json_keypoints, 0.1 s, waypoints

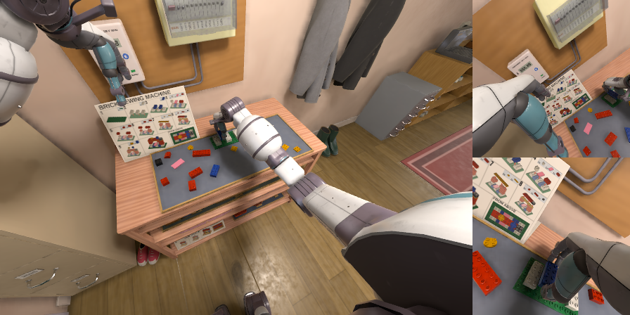R 834 -177 844, 0 1 -100, 100 9 0, 57, tips 22 20 153, 34 97 154, 9 97 154. L 689 129 1248, 0 0 -100, -100 0 0, 119, tips 22 14 152, 30 -130 154, 6 -130 154. Camera 151 -25 1496, 59 -21 -78, -33 -94 0
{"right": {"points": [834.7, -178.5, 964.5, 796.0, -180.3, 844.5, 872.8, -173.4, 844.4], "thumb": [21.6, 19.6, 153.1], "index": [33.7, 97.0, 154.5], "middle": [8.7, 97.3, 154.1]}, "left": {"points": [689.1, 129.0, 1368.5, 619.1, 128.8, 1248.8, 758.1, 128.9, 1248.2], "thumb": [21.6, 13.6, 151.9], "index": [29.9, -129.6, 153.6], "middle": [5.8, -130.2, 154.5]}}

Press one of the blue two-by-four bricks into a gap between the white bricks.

{"right": {"points": [834.1, -177.9, 963.1, 803.4, -179.5, 842.9, 866.0, -173.9, 843.3], "thumb": [24.6, 57.0, 144.0], "index": [32.5, 78.2, 151.5], "middle": [8.8, 79.4, 149.2]}, "left": {"points": [688.2, 129.0, 1369.0, 618.7, 129.0, 1249.0, 757.7, 129.0, 1249.0]}}
